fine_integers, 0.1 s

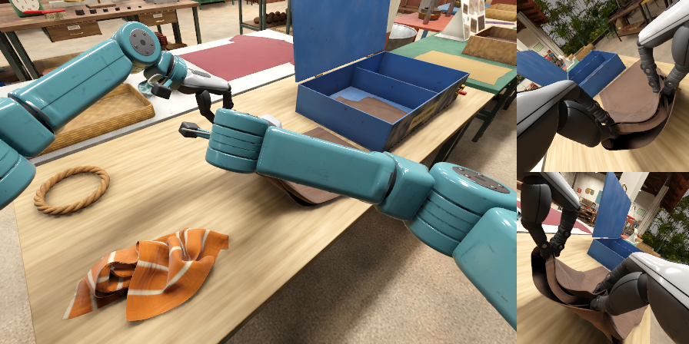R 608 1 155, 39 10 -92, 79 -56 27, 0, tips 14 37 125, 21 50 125, 6 51 126. L 692 80 177, 2 -19 -98, -55 82 -17, 0, tips 16 -36 124, 21 -49 125, 3 -47 122. Base. Head 0 42. Camera 188 0 481, 74 0 -67, 0 -100 0
60849,101,15531,26228,14264,6058,0,1441,3713,12536,2149,4953,12539,567,5060,12563,69208,8001,17694,8989,-29590,2908,0,1639,-3563,12449,2134,-4894,12522,277,-4679,12247,0,0,0,3,7346

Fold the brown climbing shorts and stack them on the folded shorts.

60396,-793,17710,26413,14482,5637,0,2131,8210,9983,1756,2084,10811,481,3633,11713,69047,7888,19398,9528,-29580,3141,0,2148,-7795,10100,1722,-2039,10837,537,-3910,11839,7,-12,0,3,7376
